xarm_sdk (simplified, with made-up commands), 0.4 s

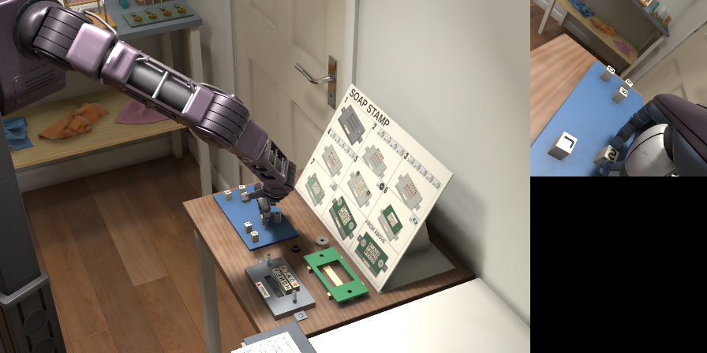R 412 -317 34, 1 2 -100, 56 83 2, 7, tips 13 25 104, 13 53 105, 5 36 62, -9 34 55, -18 33 50. Base. Camera -658 -1270 1140, 61 54 -57, 65 -76 -3
arm.set_servo_cartesian([412.0, -317.4, 34.1, 178.8, 0.0, 146.0])
arm.set_gripper_position(70)
arm.move_thumb(12.7, 25.3, 104.4)
arm.move_index(13.0, 53.1, 105.1)
arm.move_middle(5.4, 36.0, 61.9)
arm.move_ring(-8.7, 33.7, 55.3)
arm.move_little(-17.7, 32.9, 49.9)
base.move(0.0, 0.0, 0.0)

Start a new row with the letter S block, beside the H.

arm.set_servo_cartesian([412.4, -317.2, 33.9, 178.8, 0.0, 146.0])
arm.set_gripper_position(0)
arm.move_thumb(12.7, 30.2, 104.1)
arm.move_index(13.4, 48.2, 104.9)
arm.move_middle(5.4, 36.1, 62.1)
arm.move_ring(-8.8, 34.2, 54.4)
arm.move_little(-17.4, 33.0, 50.0)
base.move(0.0, 0.1, 0.0)
